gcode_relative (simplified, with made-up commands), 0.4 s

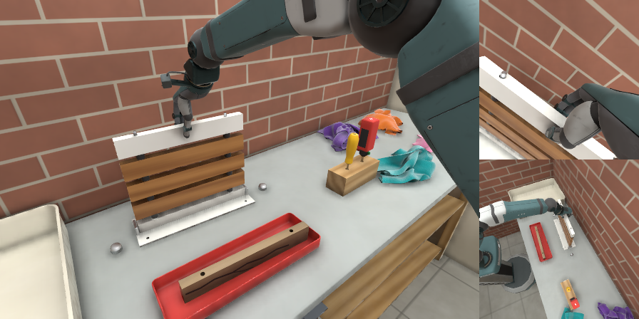R 738 144 271, 0 11 -99, 100 3 0, 16, tips 16 30 124, 24 61 125, 8 61 125. Base. Camera 105 299 527, 79 -39 -48, -46 -89 -3

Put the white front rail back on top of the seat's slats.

G91 G1 X0.2 Y0.2 Z-1.2 A0.0 B0.0 C0.0 S27.4
M100 (thumb) -4.3 -38.4 13.4
M100 (index) 2.9 22.3 6.1
M100 (middle) 2.0 22.3 7.3
